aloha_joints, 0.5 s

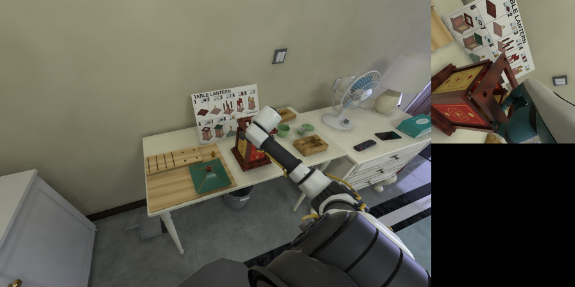R joints 6 49 99 10 -73 15, 450 -582 235, -9 -50 -86, 96 -26 5, 10, tips 16 30 124, 15 65 125, 6 45 63, -10 43 56, -20 38 54. Torso joints 445. Base. Head -34 43. Camera 60 -53 752, 60 -41 -69, -57 -82 0
[0.105, 0.861, 1.730, 0.181, -1.270, 0.253, 0.11, 0.016, 0.030, 0.124, 0.015, 0.065, 0.125, 0.006, 0.045, 0.063, -0.010, 0.043, 0.056, -0.020, 0.038, 0.054, 0.445, 0.000, 0.000, 0.000, -0.602, 0.754]

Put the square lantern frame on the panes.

[0.119, 0.834, 1.693, 0.189, -1.258, 0.213, 0.00, 0.022, 0.069, 0.105, 0.023, 0.027, 0.105, 0.006, 0.044, 0.063, -0.010, 0.044, 0.056, -0.020, 0.038, 0.054, 0.445, 0.000, 0.000, 0.000, -0.601, 0.754]
